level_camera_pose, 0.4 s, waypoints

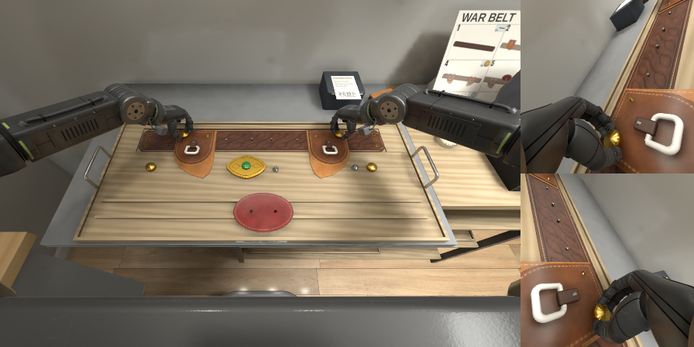R 241 520 467, 0 100 0, -56 0 83, 20, tips 13 23 104, 21 55 105, 5 56 105, -8 34 48, -18 34 44. L -231 520 466, 0 100 0, -54 -1 -84, 20, tips 12 -23 104, 20 -56 105, 5 -56 105, -8 -35 48, -18 -34 43. Base. Head 0 58. Camera 552, 0 85 53, 100 0 0
R560630367500600500444500583020t500500500i500500500m500500500r500500500l500500500 L442630367500600500446499416020t500500500i500500500m500500500r500500500l500500500 B500500500 E500500

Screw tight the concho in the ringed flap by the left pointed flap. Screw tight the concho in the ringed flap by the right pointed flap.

R560630367500600500486500599006t501514496i498492498m501493498r500500501 L442630367499600500414500448006t501487496i499507498m500505498r500501501
